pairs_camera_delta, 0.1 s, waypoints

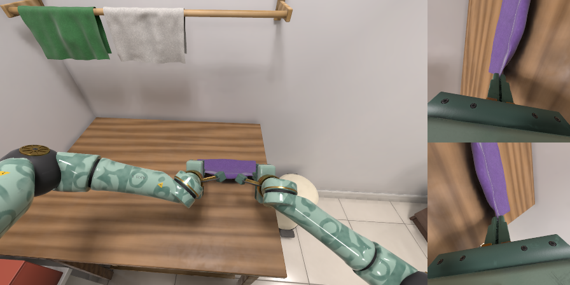R 151 120 646, -5 -4 100, 3 -100 -4, 2. L -43 108 651, 14 -4 99, -3 100 4, 2. Base. Head 0 46. Camera 645, 0 -70 -72

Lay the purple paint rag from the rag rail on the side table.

R: position x=-1 y=+24 z=-2 rotation rx=+0.5 ry=+0.0 rz=+0.0 grip=-2 | L: position x=-1 y=+25 z=-2 rotation rx=+0.6 ry=+0.0 rz=+0.0 grip=-2 | base forward=+0 left=+0 turn_left=+0.0 | head pan=+0.0 tilt=-1.0
